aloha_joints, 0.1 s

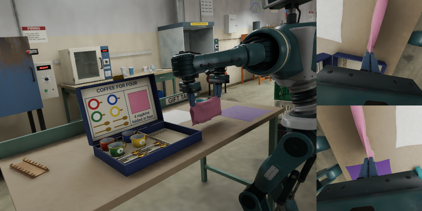R joints 96 18 -104 102 -86 69 -5, 406 10 149, 1 13 -99, 100 -3 0, 2. L joints 84 61 -91 115 -91 80 -38, 410 235 149, 0 -13 -99, -100 1 0, 2. Torso joints 420. Base. Camera -376 1125 449, 75 -62 -24, -66 -75 -10
[1.473, 1.068, -1.587, 2.001, -1.581, 1.394, -0.659, 0.02, 1.681, 0.306, -1.820, 1.780, -1.502, 1.211, -0.095, 0.02, 0.420, 0.000, 0.000, 0.000]

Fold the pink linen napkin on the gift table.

[1.473, 1.003, -1.574, 1.882, -1.570, 1.402, -0.713, 0.00, 1.665, 0.290, -1.809, 1.664, -1.478, 1.226, -0.197, 0.05, 0.420, 0.000, 0.000, 0.000]
